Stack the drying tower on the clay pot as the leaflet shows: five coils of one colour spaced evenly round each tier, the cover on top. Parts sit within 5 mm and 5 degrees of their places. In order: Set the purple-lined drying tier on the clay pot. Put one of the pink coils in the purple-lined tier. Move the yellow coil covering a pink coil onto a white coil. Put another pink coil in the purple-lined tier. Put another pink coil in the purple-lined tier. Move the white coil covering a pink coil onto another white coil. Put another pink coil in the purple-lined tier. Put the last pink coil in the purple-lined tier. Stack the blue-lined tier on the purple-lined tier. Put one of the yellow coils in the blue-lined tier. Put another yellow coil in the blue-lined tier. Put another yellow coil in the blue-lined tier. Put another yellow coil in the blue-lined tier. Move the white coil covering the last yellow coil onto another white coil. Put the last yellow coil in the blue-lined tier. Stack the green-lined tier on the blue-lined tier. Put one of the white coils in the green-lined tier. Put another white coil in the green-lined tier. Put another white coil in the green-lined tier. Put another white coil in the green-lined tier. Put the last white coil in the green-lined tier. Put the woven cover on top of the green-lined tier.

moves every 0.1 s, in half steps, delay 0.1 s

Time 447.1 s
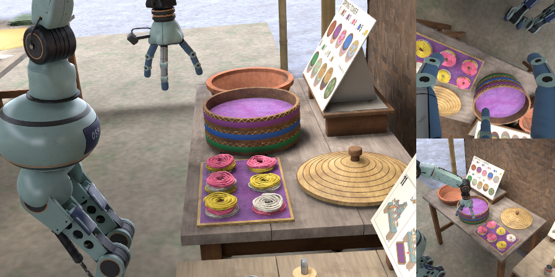C523 R467605608500600500510500600142t500418647i571541647m429541647e405503655

hold
B503498501
B509492503
B518485506
B527478510
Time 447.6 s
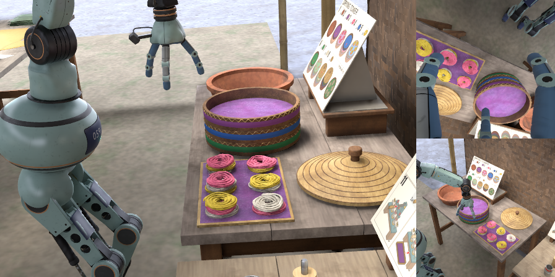C523 R469604607500600500509500600142t500418647i571541647m429541647e406503654

B535473512
B539470514
B541468514
B540469514
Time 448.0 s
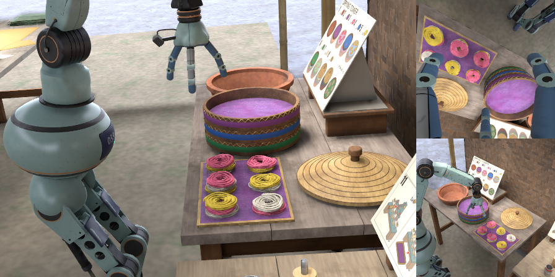C523 R486605596500600500505500600142t500418647i571541647m429541647e420503642

B537471513
B532474512
B526480509
B518486506
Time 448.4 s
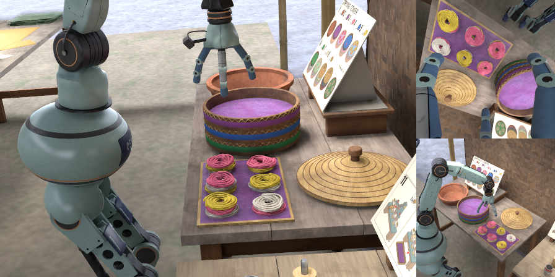C523 R504605586500600500501500600142t500418647i571541647m429541647e436503630

B508493503
hold
hold
hold
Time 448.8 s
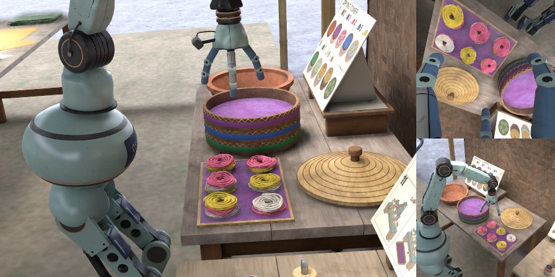C523 R507605584500600500501500600142t500418647i571541647m429541647e441503626

hold
hold
hold
hold
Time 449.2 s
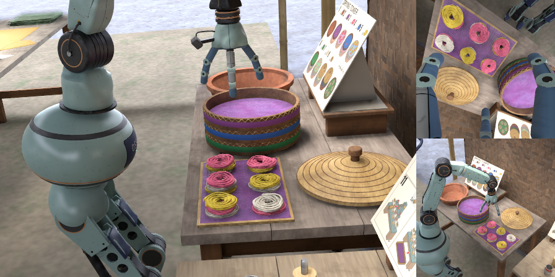C523 R507605584500600500501500600142t500418647i571541647m429541647e441503626

R499506510503502500500t500508500i493496500m507496500
R500516520503506500500t500512500i490494500m510494500
R499526535506510500500t500511500i491495500m509495500
R499534549510516499500t500508499i491495499m509495499
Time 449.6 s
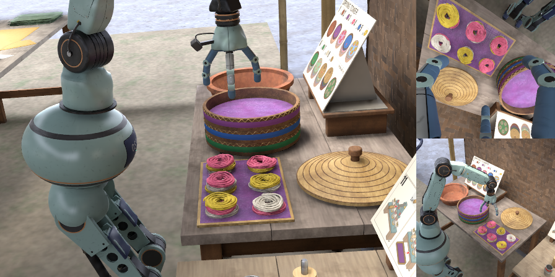C523 R507607588500600502504498600128t500428647i562536647m438536647e441503626

R499540558516522499500t500506500i491495500m509495500
R499544561517524497500t500505500i491495500m509495500
R497546562518526496500t500506500i490494500m510494500
R497546562520528494500t500507500i490494500m510494500
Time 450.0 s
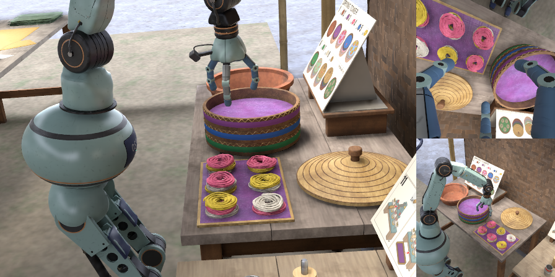C523 R507616601503599512520487597106t500436647i552530647m448530647e442504627

R497544562518526493500t500508500i490494500m510494500
R496546564517524494500t500508500i490494500m510494500
R497540557513520496500t500508500i490494500m510494500
R497534548510514496500t500508500i489494500m511494500
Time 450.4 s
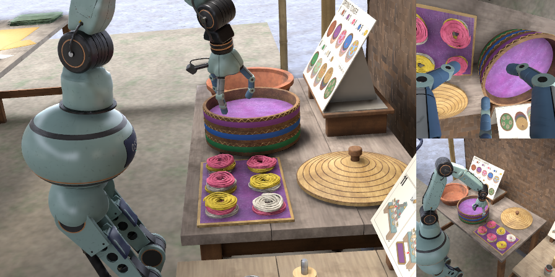C523 R506626615510597524537474589081t500446647i539523647m461523647e444504628

R499524535506508497500t500508500i489494500m511494500
R499518524t500512500i489494500m511494500
R499508513t500512500i490494500m510494500
R499502504t500512500i495497500m505497500
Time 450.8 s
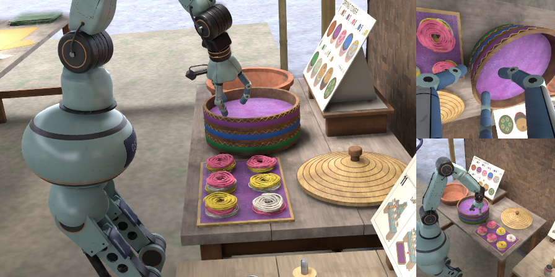C523 R505631622512596526542471586053t500459647i527515647m474515647e445505629

R500500500t500512500i497498500m503498500
Rt500503499i495497498m505497498
Rt500513495i481489491m519489491
R500504500t500505499i494497498m506497498
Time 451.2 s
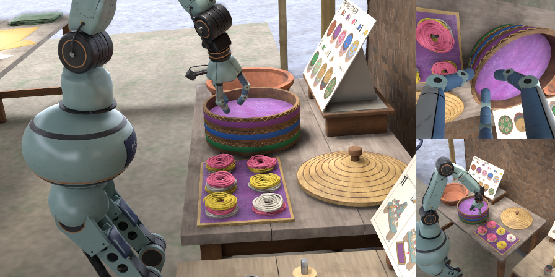C523 R505631622512596526542471586035t500470646i520511646m480511646e446505629

R501528504t500514496i487492493m513492493
R504554507t500497502i507504503m493504503
R506562506t500497503i511506505m489506505
R503558503t500499503i505503505m495503505
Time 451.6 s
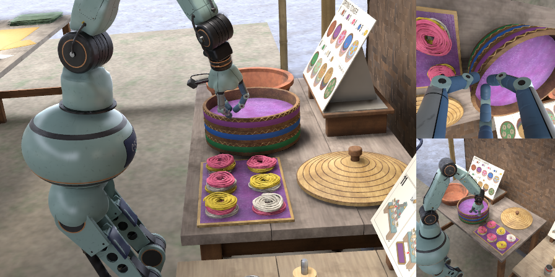C523 R506639623512596526542471586017t500478645i512507643m488507643e450508627

R499542501i500500502m500500502
R499522499t500505500i497498500m503498500
R499508499t500505500i496498500m504498500
R500502500t500505500i496498500m504498500
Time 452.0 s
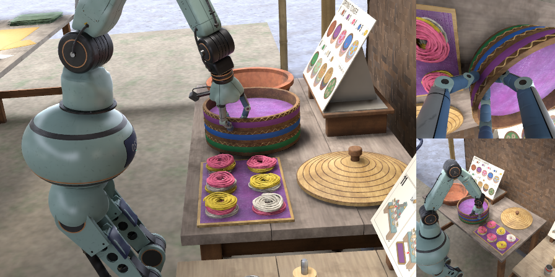C523 R506647623512596526541471586021t500480647i515509646m485509646e457512625

Rt500505500i496498500m504498500
Rt500500499i496498500m504498500
R500500500501500499500t500499499i496498500m504498500
Ri496497500m504497500
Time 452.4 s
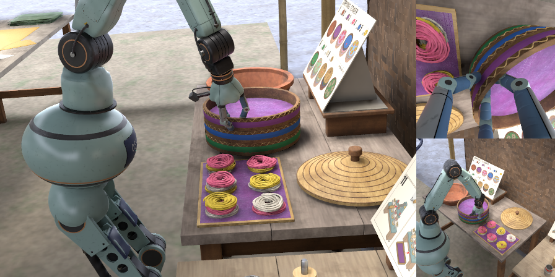C523 R506647623512596526541471586013t500483647i511507647m489507647e457512625

Ri496497500m504497500
R499500501i496497500m505497500
Ri495497499m505497499
R500500500t500512495i484491489m516490489
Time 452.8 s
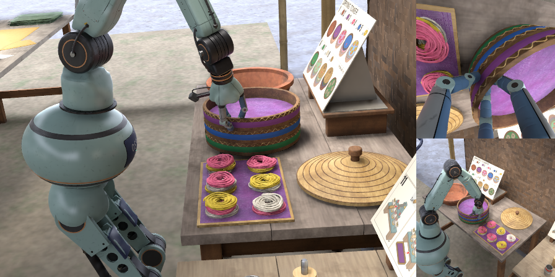C523 R506647623513596527541470586008t500481646i507505647m493505648e457512625

Rt500525486i471483473m529483473
R500498500t500533478i464479459m537479458
R500484500501500499500t500531478i465480461m536479460
R500468500506500497500t500531479i465480462
R499452504507500496500
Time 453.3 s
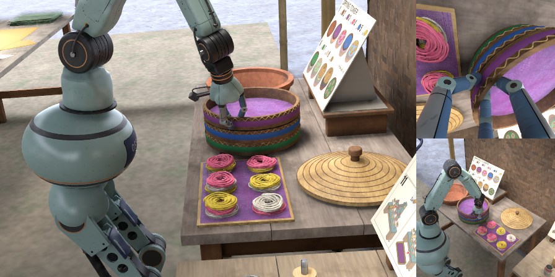C523 R506646623513595527541470586002t500485645i505503645m495503646e456512625

R500442514506500497500
R501444538504500499500
R503458562
R504472586
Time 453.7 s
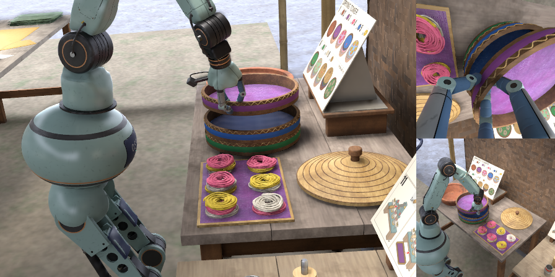C523 R506635627514595529541467585002t500485645i505503645m495503646e448506629

R506482602
R506492607m536479460
R504498609
R504502609
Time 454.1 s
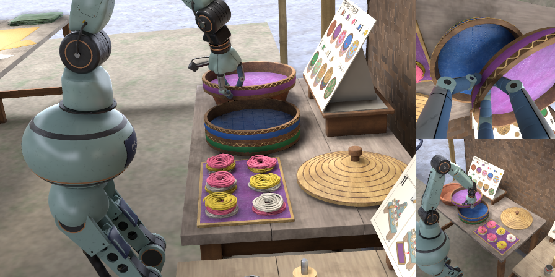C523 R507631648514595529541468585002t500485645i505503645m495503646e444504637

R506504607i464480462
R506504607
R506504610
R506506607
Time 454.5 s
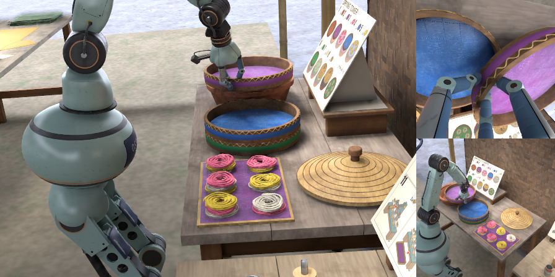C523 R508632672514595529541468585002t500485645i505503645m495503646e445504645

R504506603
R506504591m536478459
R506504576
R504502558
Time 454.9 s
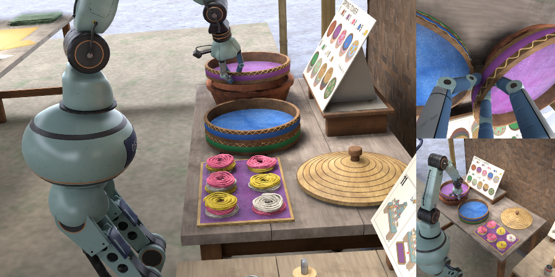C523 R508634694514595529541468585002t500485645i505503645m495503646e449507653

R501500538
R501498518
hold
R501498501504500499500
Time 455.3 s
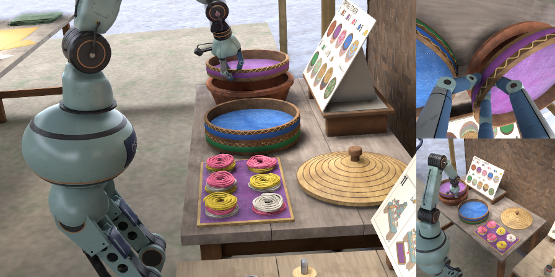C523 R509635703514595529541468585002t500485645i505503645m495503646e451508657

Ri464480463
hold
R500500500
R503516500504500499500
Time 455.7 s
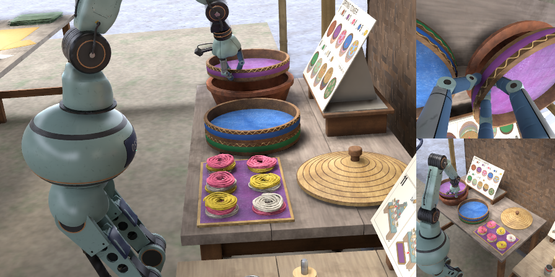C523 R509635703514594530541467585002t500485645i505503645m495503646e451509657

R506532500i464481463
R506540500503500500500
R503534500
R500522500
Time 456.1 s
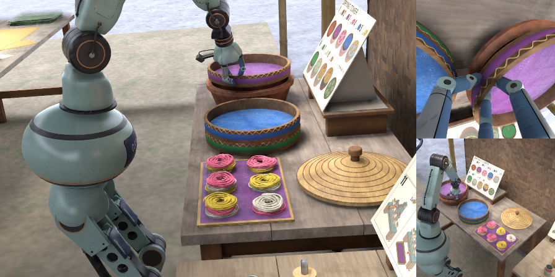C523 R510641703514594531541466585002t500485645i505503645m495503646e455512659

R499512501500500500500t500523486i471484474m530482471
Rt500508496i489494493m512493492
Rt500499500i501500500m499500500
Rt500497500i502501500m498501500
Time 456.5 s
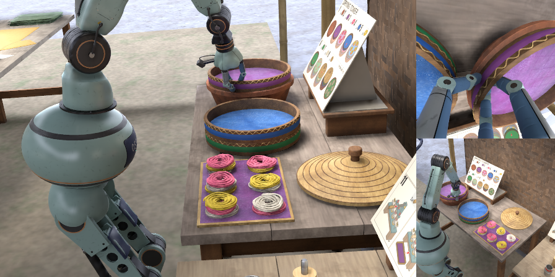C523 R510644703514594530541467585003t500485645i505503646m495504646e458513660

Rt500496500i504502500m496502500
Rt500492501i512506500m488506500
Rt500491501i513507500
Rt500496501i508504500m492504500
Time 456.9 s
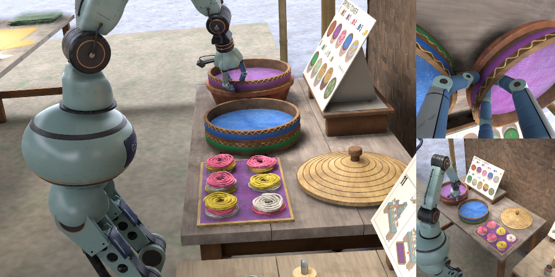C523 R510644703514594531541466585015t500479645i510506646m490507646e458513660

Rt500500501m497501500
Rt500505501i500500501
R500498500t500505500
R500486500
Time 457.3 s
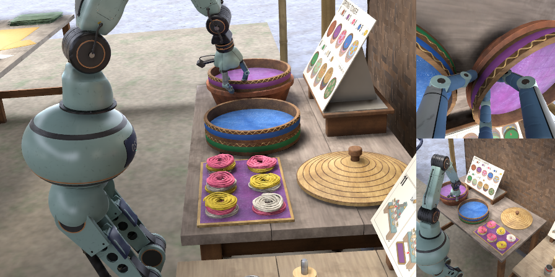C523 R510644703514594531541466585028t500476647i518511646m482510646e458513660

R500470500
R500458497500504500500t500501500
R499456493499510501500t500494500i505503500m495503500
R496462476496518501500t500482500i516509500m484509500
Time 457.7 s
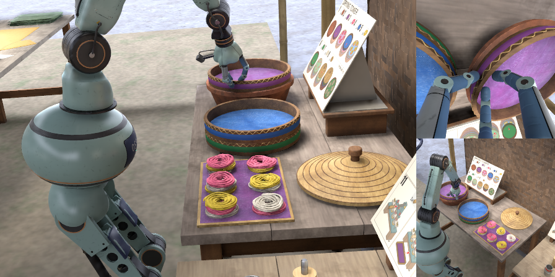C523 R510639703515594531542466584026t500479646i518511647m482510646e454511658

R492470455494526503500t500471500i525514500m475515500
R490478434493534504500t500476500i522513500m478513500
R490488419493536507500
R489496415493536507500
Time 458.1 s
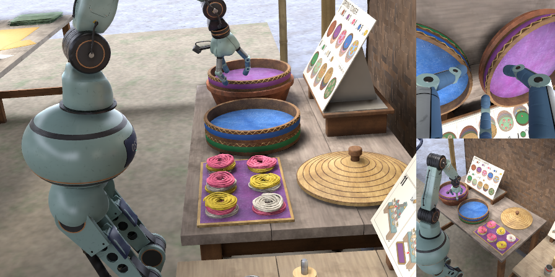C523 R508632694518595524558470576077t500453647i539523647m461523647e446506653

R489502412494536506500
R489506409494536506500
R487510408493536507500
R489512409493536507500
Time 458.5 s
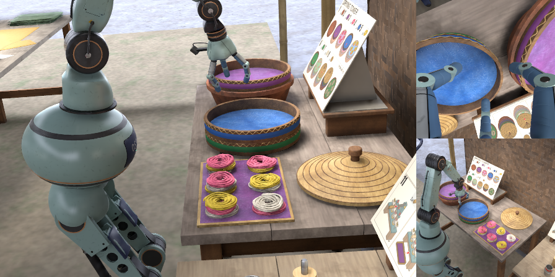C523 R506632674519597516577475558088t500448647i545526647m455526646e442503647

R492514409493536507500
R492516409494536508500
R490518408496536507500
R489520404497536508500
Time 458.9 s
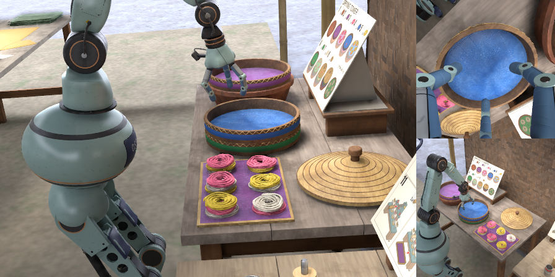C523 R504634655517598508591482536088t500448647i545526647m455526646e442503643

R490520402497536508500
R489522401497536508500
R487522397497536508500
R489524395497536508500
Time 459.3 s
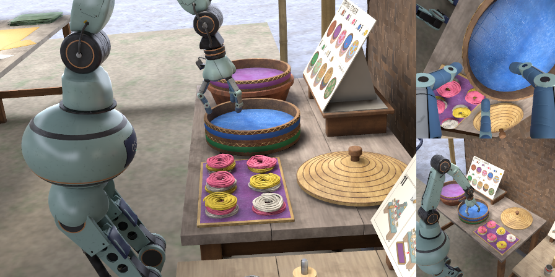C523 R502639633512599503599488510088t500448647i545526647m455526646e445504637

R490524394497534508500
R490526394499532507500
R490526394499532507500
R490526394499530507500
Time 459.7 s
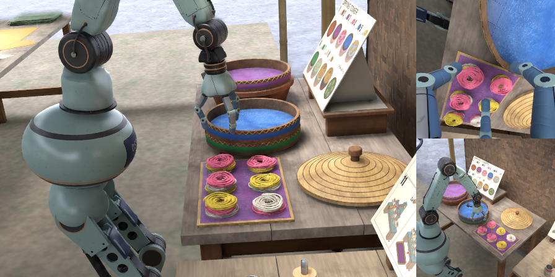C523 R499644611507600500599494485088t500448647i545526647m455526646e451508628

R489526395500526506500
R489528395500524506500
R490526400500520506500
R492524412500514503500
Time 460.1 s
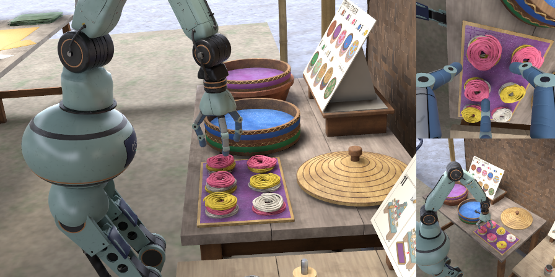C523 R497649588502600500594498465088t500448647i545526647m455526646e456514616

R493520428499506501500
R494516446
R497510463
R499504482
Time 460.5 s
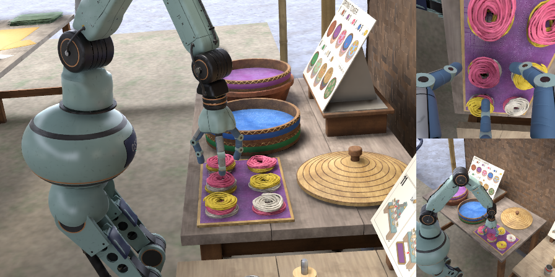C523 R496654572500600501591500459088t500448647i545526647m455526646e459520606

hold
hold
hold
R499516504
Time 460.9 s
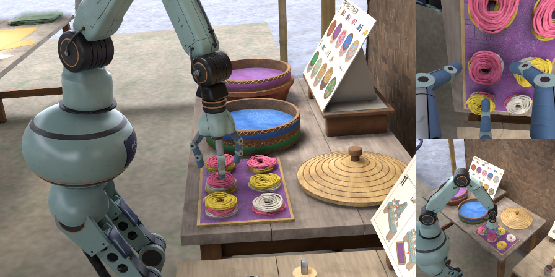C523 R495654569500600500591500459088t500448647i545526647m455526646e459521605

R497534506
R497538503
R500532500t500504500i496498500m504498500
R500524500t500509499i489493499m512493499
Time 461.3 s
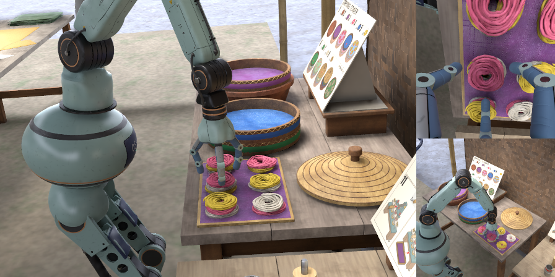C523 R495660570500600500591500459088t500448647i545526647m455526646e461524603

R500514500t500503500i497498500m503498500
Rt500512498i486492497m514492497
Rt500499501i501501500m498501501
Rt500505500i493496499m507496500
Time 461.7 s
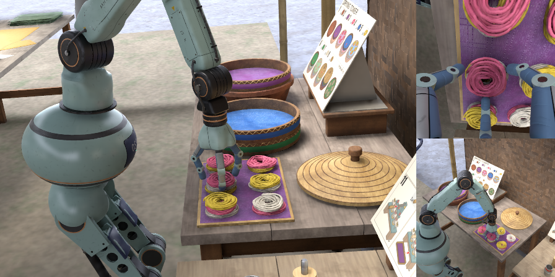C523 R495663570500600500591500459076t500454646i540523646m461523646e463526602

Rt500518496i477486494m523487494
Rt500531491i463478485m538478484
Rt500532490i462477483m538478483
Rt500527493i467481487m533481487
Rt500520496i475486492m525485492
R500498500t500512498i484491496m517490496
R500486500t500505500i492496499m508495499
R500472503t500505499i493497499
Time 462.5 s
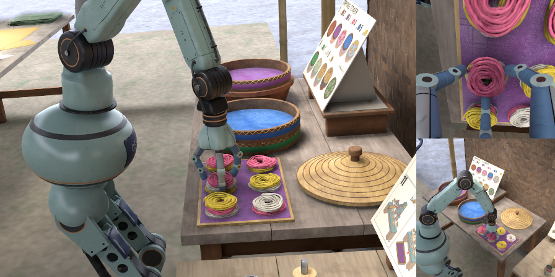C523 R495663570500600500591500459071t500456646i538521646m462522646e463526602

R501462518t500507499i490495499m510494498
R503460537t500511498i486493497m515492497
R506460562t500514497i482490496m519490495
R507462583t500515497i481490495m519489495
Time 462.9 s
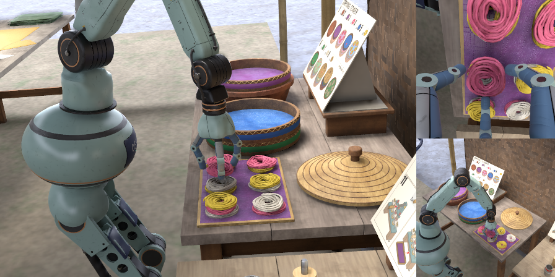C523 R495656574500600500591500459073t500455646i538522646m462522646e459520607

R508466596
R508470602t500513498i483490496m517490496
R510470603t500512498i484491497
R510472603i485492497m516491496
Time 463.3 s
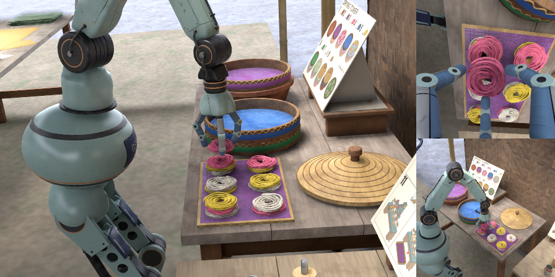C523 R497648594500600499591499459073t500455646i538522646m462522646e456513620

R508474602t500511498
R508476602i486492497
R510476603m515492496
R510478606
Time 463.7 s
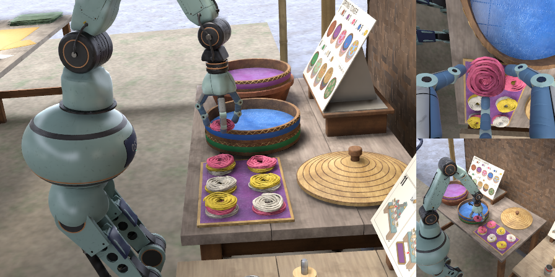C523 R499642616500600499591499459073t500455646i538522646m462522646e451508631

R508478605
R510478606
R511480605
R513482606
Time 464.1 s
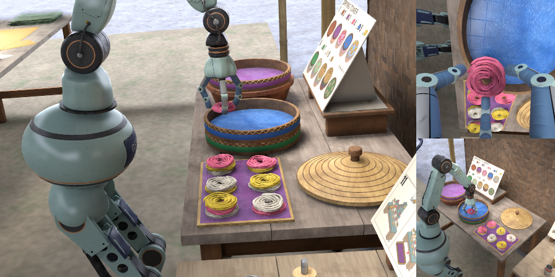C523 R500637639500600499591499459073t500455646i538522646m462522646e447505640

R511484607
R511484605t500512498i485492497m516491497
R510486603
R511488605
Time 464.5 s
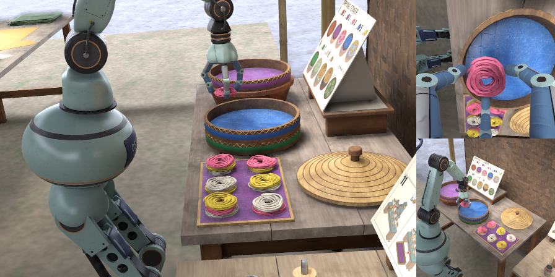C523 R502633663500600499591499459073t500455646i538522646m462522646e446505648

R513488609
R511490607
R510494606
R510496609
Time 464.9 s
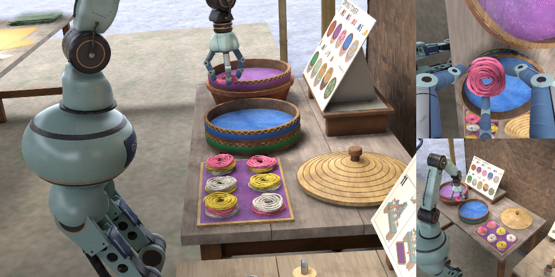C523 R504631686500600499591500459073t500455646i538522646m462522646e449507656

R511500607
R511504602
R508506591
R507508575
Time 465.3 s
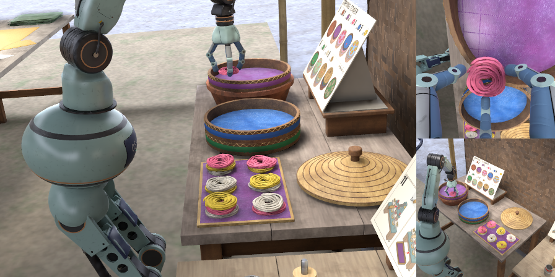C523 R506631709500600499591500459073t500455646i538522646m462522646e453513667

R506506554
R504506535
R503502517
Rt500511498i486493497m515491496
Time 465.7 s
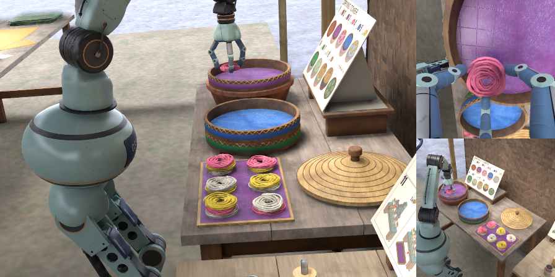C523 R507632722500600500591500459073t500455646i538522646m462522646e456517674

hold
hold
R500524500
R501546501
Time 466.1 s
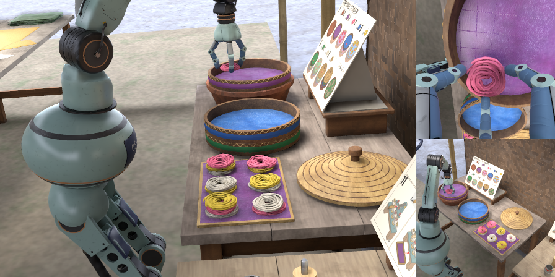C523 R507632722500600500591500459073t500455646i538522646m462522646e456517674

R503554500
R501550499i485492497
R499534499
R499518501t500509499i489494498m512493498
